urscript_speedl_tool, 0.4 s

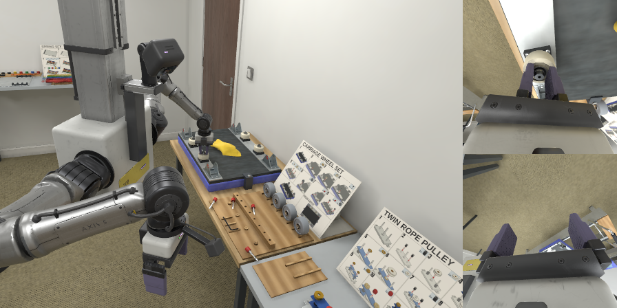R -91 495 458, 0 100 0, -23 0 -97, 94. L -96 808 1569, 0 100 0, 100 0 2, 23. Base. Camera 932, 3 46 89, 100 -7 0

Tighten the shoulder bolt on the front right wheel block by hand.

speedl(in_tool([0.000, 0.000, 0.000, 0.00, 0.00, 0.00]), a=5) # right
rq_move(0) # right
speedl(in_tool([-0.001, -0.001, 0.000, 0.01, 0.01, -2.23]), a=5) # left
rq_move(192) # left
set_base([0.000, 0.000, 0.000])
